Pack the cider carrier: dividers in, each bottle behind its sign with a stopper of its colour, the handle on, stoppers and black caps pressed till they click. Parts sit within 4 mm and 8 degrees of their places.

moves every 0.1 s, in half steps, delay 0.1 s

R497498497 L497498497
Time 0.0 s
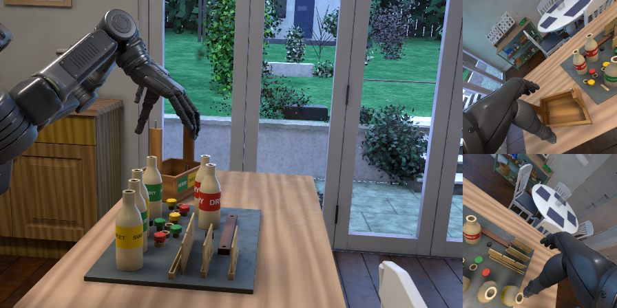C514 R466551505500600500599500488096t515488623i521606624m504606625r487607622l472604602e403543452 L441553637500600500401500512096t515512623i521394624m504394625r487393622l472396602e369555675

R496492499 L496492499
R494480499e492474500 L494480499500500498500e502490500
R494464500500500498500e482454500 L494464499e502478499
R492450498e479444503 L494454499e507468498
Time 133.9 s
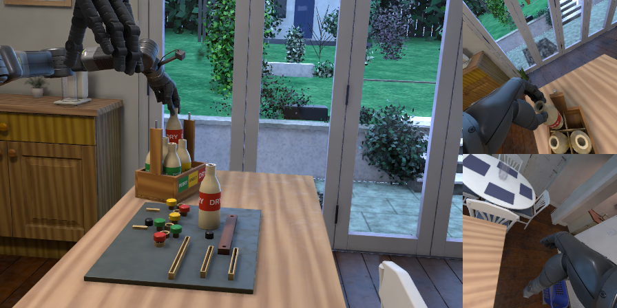C514 R456512417500600500585500447096t515488623i521606624m504606625r487607622l472604602e369499404 L453563658526597497487500401017t515470624i524440625m507437625r490457556l478459551e360527651

L504506500501498505500
L504512500
L503516499502500501500
L499518497
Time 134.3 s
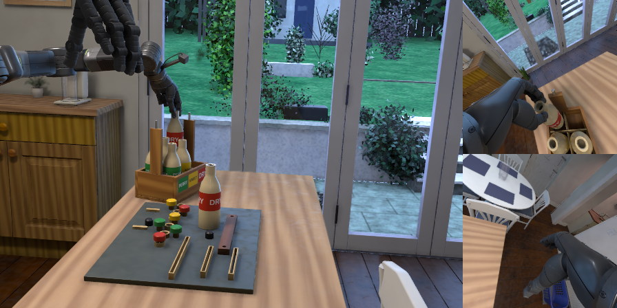C514 R456512417500600500585500447096t515488623i521606624m504606625r487607622l472604602e369499404 L454566658523597498488500401017t515470624i524440625m507437625r490457556l478459551e362526650

L497518498
Lt503478492m499513494l500499500
L497500498
hold
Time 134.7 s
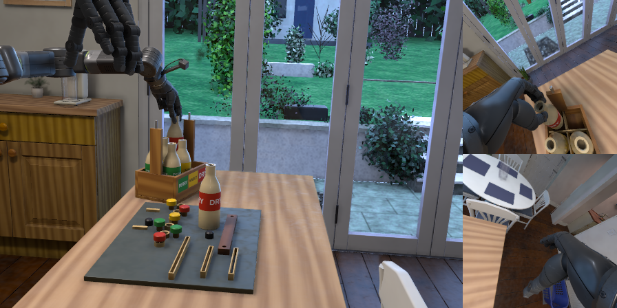C514 R456512417500600500585500447096t515488623i521606624m504606625r487607622l472604602e369499404 L454569658523597498488501401017t515470624i524440625m506437625r490457556l478458551e362526650

hold
hold
L498510499501500503500
L498528499
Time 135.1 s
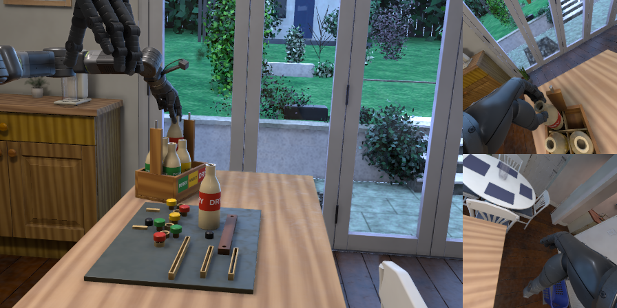C514 R456512417500600500585500447096t515488623i521606624m504606625r487607622l472604602e369499404 L454570658523597498488501401017t516470624i524440625m506437625r490457556l478458551e362526650

L498546496
L498552496
L497548498
L498540499t501483495i498509497m500509496
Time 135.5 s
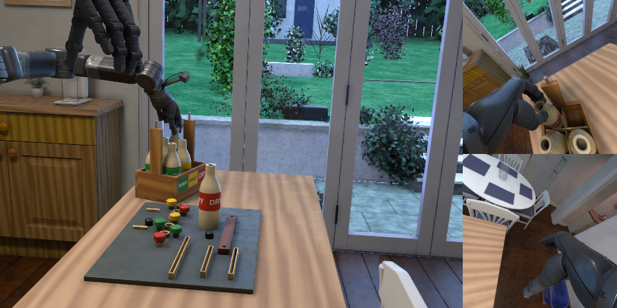C514 R456512417500600500585500447096t515488623i521606624m504606625r487607622l472604602e369499404 L454579658522598498488501401017t516470624i524440625m506437625r490457556l478458551e363527650

L497526498t500494499i499503499m500503499
L497512498t500501500i500499500m500499500
L497504498t500501500
Lt500501500i500498500m500498500
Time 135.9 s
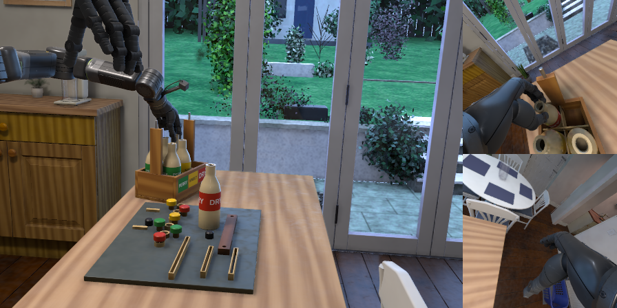C514 R456512417500600500585500447096t515488623i521606624m504606625r487607622l472604602e369499404 L454585658522597498488501401020t516472624i524438625m506436625r490457556l478458551e363527650

Lt500502500i500498500m500498500
L498500499t500504500i500496500m500496500
hold
Lt500502500i500497500m500498500r500501501l500500501
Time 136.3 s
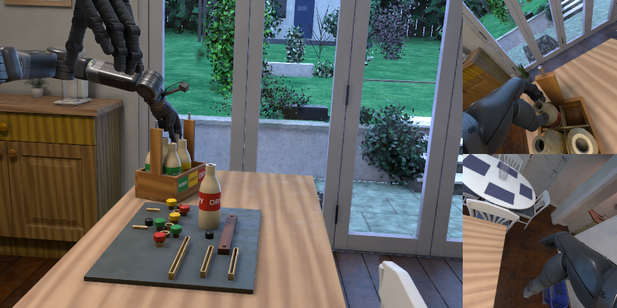C514 R456512417500600500585500447096t515488623i521606624m504606625r487607622l472604602e369499404 L454587658522598498488501401026t516475624i524435625m506433625r490457556l478458551e363527650

L497478498t500503500i500494500m500496500r500502504l501502503
L498450499t500502500l501502506
L498428487r500502506l500501503
L499414467r500500504l501502503
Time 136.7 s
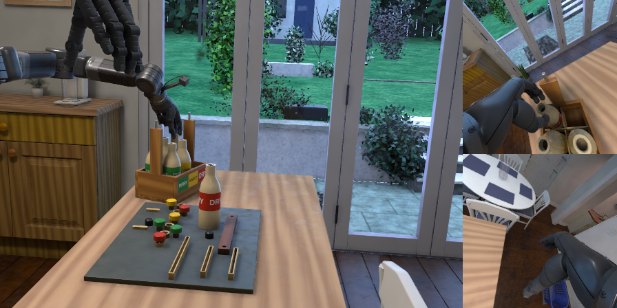C514 R456512417500600500585500447096t515488623i521606624m504606625r487607622l472604602e369499404 L454580658522598498488501401034t515478624i524429625m506429625r490459559l478460555e363527650

L503428441502504501500r500500504l501502503
L509462412502508501500r500500503
Re500502500 L516490400502516504500l500500502e539478486
L525502401504528505500r500500502
